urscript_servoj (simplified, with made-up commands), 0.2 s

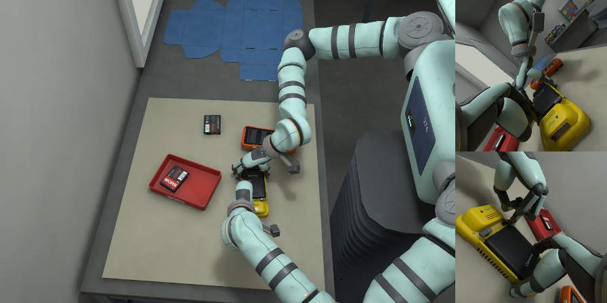R joints 73 33 -77 110 64 -102 121, 466 -7 23, 0 -1 -100, 100 9 0, 68, tips 12 -1 105, 17 79 106, 3 80 105. L joints 49 49 -47 94 125 -56 -43, 483 70 48, 3 -39 -92, -7 92 -39, 0, tips 18 -37 67, 15 -39 104, 5 -37 63. Torso joints 241. Base. Camera 465 593 981, 7 -58 -81, -100 -7 -3
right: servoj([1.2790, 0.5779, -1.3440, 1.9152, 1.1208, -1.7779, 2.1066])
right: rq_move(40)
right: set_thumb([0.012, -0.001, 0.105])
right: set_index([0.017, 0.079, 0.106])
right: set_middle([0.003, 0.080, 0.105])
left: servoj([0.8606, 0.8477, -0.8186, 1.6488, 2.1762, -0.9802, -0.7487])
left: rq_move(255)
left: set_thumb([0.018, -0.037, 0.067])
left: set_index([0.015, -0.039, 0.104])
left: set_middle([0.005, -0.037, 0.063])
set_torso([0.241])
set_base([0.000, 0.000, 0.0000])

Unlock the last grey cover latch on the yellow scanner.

right: servoj([1.2786, 0.5769, -1.3453, 1.9152, 1.1184, -1.7798, 2.1093])
right: rq_move(88)
right: set_thumb([0.015, 0.037, 0.101])
right: set_index([0.016, 0.052, 0.105])
right: set_middle([0.004, 0.066, 0.104])
left: servoj([0.8686, 0.8410, -0.8129, 1.6211, 2.1926, -0.9969, -0.7613])
left: set_thumb([0.018, -0.037, 0.068])
left: set_index([0.014, -0.040, 0.104])
